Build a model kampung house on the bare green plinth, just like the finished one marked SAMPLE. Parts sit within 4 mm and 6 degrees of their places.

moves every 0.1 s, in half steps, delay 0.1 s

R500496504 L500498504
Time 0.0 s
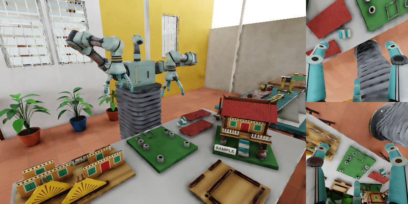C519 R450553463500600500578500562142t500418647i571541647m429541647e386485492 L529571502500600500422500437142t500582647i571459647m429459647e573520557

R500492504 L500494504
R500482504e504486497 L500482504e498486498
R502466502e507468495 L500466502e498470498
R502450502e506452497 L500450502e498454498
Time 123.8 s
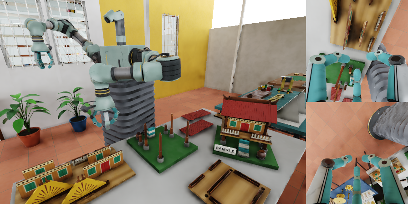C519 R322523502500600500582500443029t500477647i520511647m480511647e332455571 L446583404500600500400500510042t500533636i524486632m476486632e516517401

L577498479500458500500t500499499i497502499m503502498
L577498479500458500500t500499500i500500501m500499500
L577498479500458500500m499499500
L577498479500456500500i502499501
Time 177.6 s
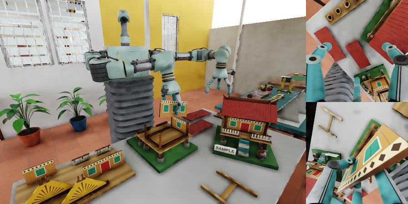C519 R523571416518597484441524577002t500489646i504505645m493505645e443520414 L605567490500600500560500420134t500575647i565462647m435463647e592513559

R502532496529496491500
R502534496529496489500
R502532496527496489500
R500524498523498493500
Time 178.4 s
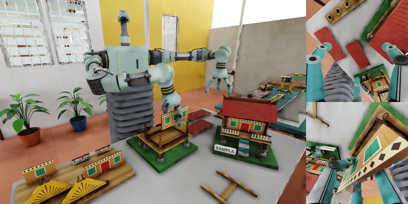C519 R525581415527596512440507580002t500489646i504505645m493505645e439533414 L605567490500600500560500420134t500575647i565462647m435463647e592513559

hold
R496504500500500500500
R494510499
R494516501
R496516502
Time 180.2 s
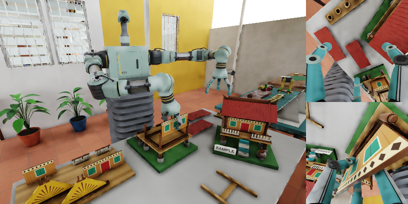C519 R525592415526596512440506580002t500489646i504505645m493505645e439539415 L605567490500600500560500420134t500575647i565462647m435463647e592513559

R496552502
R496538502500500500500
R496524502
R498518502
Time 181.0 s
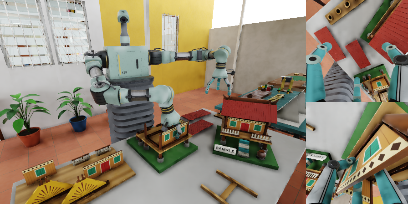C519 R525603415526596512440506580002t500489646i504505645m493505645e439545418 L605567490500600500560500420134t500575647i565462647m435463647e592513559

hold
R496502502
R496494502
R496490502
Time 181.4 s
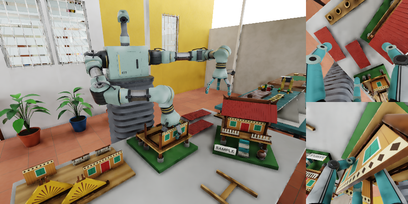C519 R525603415526596512440506580002t500489646i504505645m493505645e439545418 L605567490500600500560500420134t500575647i565462647m435463647e592513559

R496488502
hold
hold
hold
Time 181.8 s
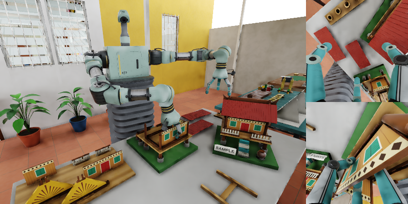C519 R524602415526596513440506580002t500489646i504505645m493505645e439545418 L605567490500600500560500420134t500575647i565462647m435463647e592513559

R498496502
hold
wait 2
R498496500498498500500
R500496500
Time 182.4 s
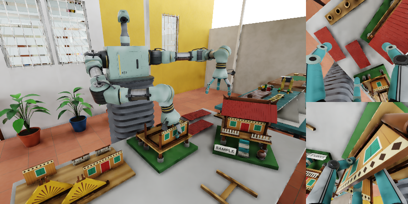C519 R524602415526596512440506580002t500489646i504505645m493505645e439545418 L605567490500600500560500420134t500575647i565462647m435463647e592513559

R500498500
R500500500498500498500
R498504500
R498506502
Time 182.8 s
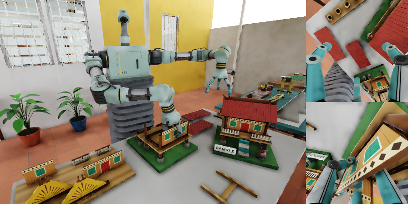C519 R525602415526596511439507579002t500489646i504505645m493505645e439545418 L605567490500600500560500420134t500575647i565462647m435463647e592513559

R496506502
R498506502
R498504502
R498504502
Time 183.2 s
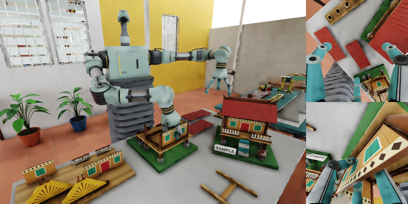C519 R525604415526596511439507579002t500489646i504505645m493505645e439546418 L605567490500600500560500420134t500575647i565462647m435463647e592513559

hold
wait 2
R496498502
R496500502
hold
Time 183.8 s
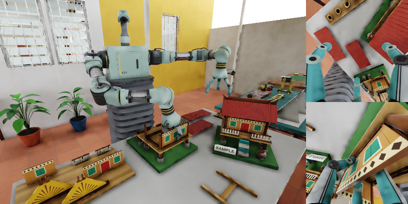C519 R525605415526596511439507579002t500489646i504505645m493505645e439546418 L605567490500600500560500420134t500575647i565462647m435463647e592513559

R498498502t500510495i491492493m509494494
Rt500503498i497497498m503498498
Rt500499500i501500500m499500500
Rt500498500i502501500m498501500
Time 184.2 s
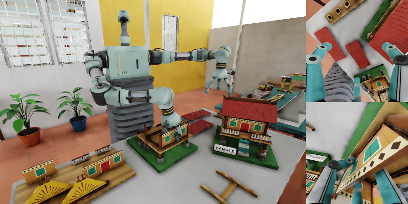C519 R525605415526596511439507579003t500488646i504506645m493506645e439546418 L605567490500600500560500420134t500575647i565462647m435463647e592513559

Rt500498500i503502500m498502500
Rt500497499i504502500m497502499
Rt500493499i513505501m494503500
Rt500494500i515506502m493503501
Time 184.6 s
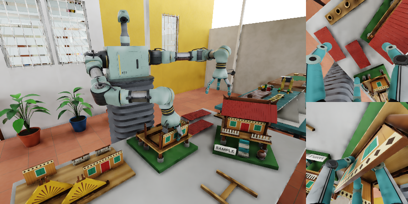C519 R525605415526596511439507579009t500485646i506507644m490507645e439546418 L605567490500600500560500420134t500575647i565462647m435463647e592513559

Ri516506503m494502502
Ri514505503
Ri513505504m498501501
Ri512505504
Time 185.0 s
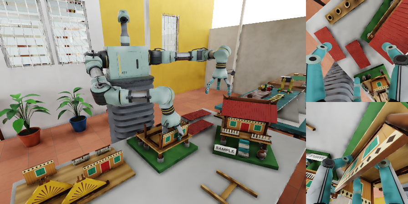C519 R525605415527596511439508579023t500479646i515510644m483510646e439546418 L605567490500600500560500420134t500575647i565462647m435463647e592513559

Ri512505504
Ri512505505
R494500501
R494488501i512505506
R494472499
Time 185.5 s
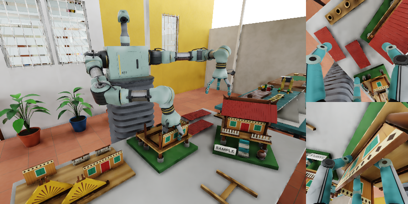C519 R525604415527596511439508579026t500479646i519510645m482510647e439546418 L605567490500600500560500420134t500575647i565462647m435463647e592513559

R498446500500500500500i501501501e507472495
R498424502i492497498e507460491
R498412504i491496497e507454489
R496416503
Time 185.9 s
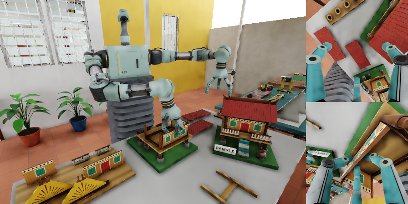C519 R525594415526596511439508579029t500479646i523513648m482510647e439541417 L605567490500600500560500420134t500575647i565462647m435463647e592512559

R498426502i497499499
R498444500
R498468500
R496484502
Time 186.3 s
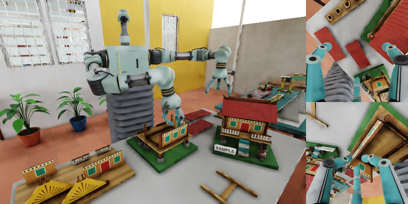C519 R525582415526596511439507579027t500479646i519511647m482510647e439534414 L605567490500600500560500420134t500575647i565462647m435463647e592512559

hold
hold
R498498502
hold
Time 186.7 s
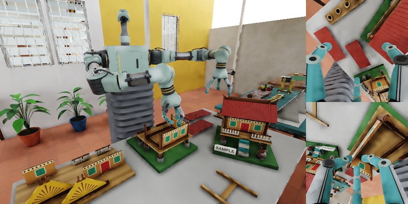C519 R525581415526596511439507579026t500479646i519511647m482510647e439533414 L605567490500600500560500420134t500575647i565462647m435463647e592512559

hold
hold
hold
R490486499t500499500i501500500m498501500
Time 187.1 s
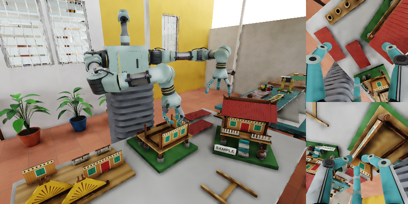C519 R525581415526596511439507579026t500479646i519511647m482510647e439533414 L605567490500600500560500420134t500575647i565462647m435463647e592512559

R478476495500500502500
R453478486498500504500
R426492477497500508500
R401510468495500509500
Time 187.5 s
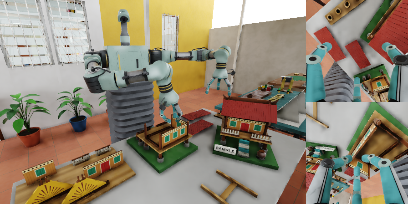C519 R520579413525596510439507579029t500478646i519511647m480511647e437531413 L605567490500600500560500420134t500575647i565462647m435463647e592512559

R387520464497500510500
R382528462497500510500
R382530462497500512500e411512487
R382528462495500511500
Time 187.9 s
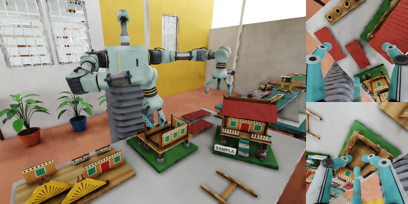C519 R500583406519598508439505579029t500478646i520511647m480511647e421531408 L605567490500600500560500420134t500575647i565462647m435463647e592512559

R382526462495500511500
R382526462497500512500
R382528462497500512500
R382530462497500512500
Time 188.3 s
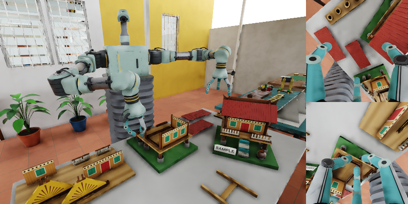C519 R478588399512599505439503579029t500478646i520511647m480511647e403532407 L605567490500600500560500420134t500575647i565462647m435463647e592512560

R382530462495500511500
R382528462495500511500
R383528464495500509500
R397528468497500510500
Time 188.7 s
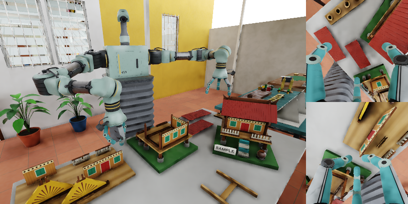C519 R457594392505600502438502579029t500478646i520511647m480511647e387531408 L605567490500600500560500420134t500575647i565462647m435463647e592512560

R415530474497500508500
R444530481497500506500
R469530490
R488522499
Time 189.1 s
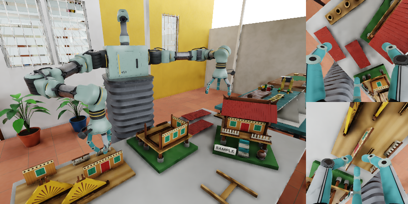C519 R442600387500600500439500579029t500478646i520511647m480511647e377531411 L605567490500600500560500420134t500575647i565462647m435463647e592512560

R496512502
hold
R500500502
hold
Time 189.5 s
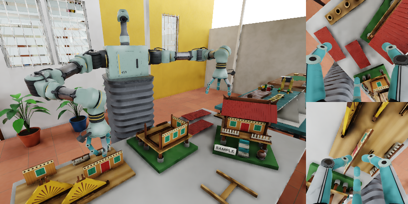C519 R442603386500600500439500579029t500478646i520511647m480511647e376533412 L605567490500600500560500420134t500575647i565462647m435463647e592512559

hold
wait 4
R500498500
hold
hold
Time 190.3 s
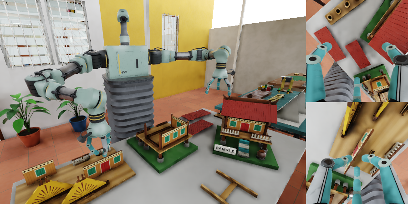C519 R442603386500600500439500579029t500478646i520511647m480511647e376533412 L605567490500600500560500420134t500575647i565462647m435463647e592512559

hold
R498508504
R498520504
R498536504
R498544502t500504500i496498500m504498500
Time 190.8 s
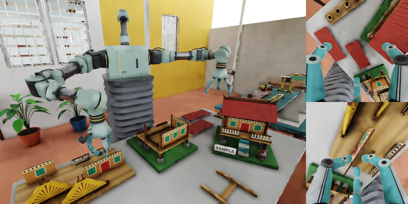C519 R442605387500600500439500579029t500478646i520511647m480511647e377534412 L605567490500600500560500420134t500575647i565462647m435463647e592512559

R498540502i495498500
R498532502t500505500i495497500m504498500
R498516502t500505500i495497500m504497500
Rt500504500i495497500m504497500
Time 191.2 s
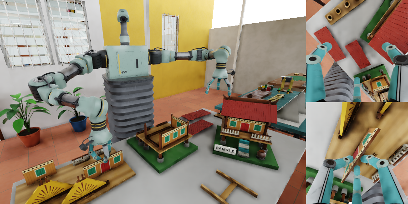C519 R442612387500600500439500579021t500482646i515509647m484510647e378538412 L605567490500600500560500420134t500575647i565462647m435463647e592512559

Rt500505500i495497500m504497500
Rt500505500i495497500m505498500
Rt500501500i495497499m505498500
Rt500499500i494496499m501500500
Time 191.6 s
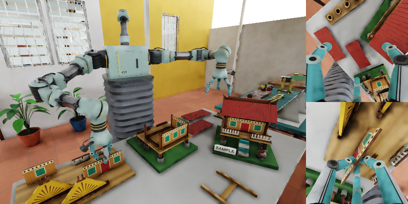C519 R442613387500600500439500579010t500487647i510507648m488507647e378538413 L605567490500600500560500420134t500575647i565462647m435463647e592512559

Rt500502499i497498499m501499499
Rt500508497i493495495m507495496
Rt500513494i488492491m513492492
R498496502t500515493i485489489m515490490
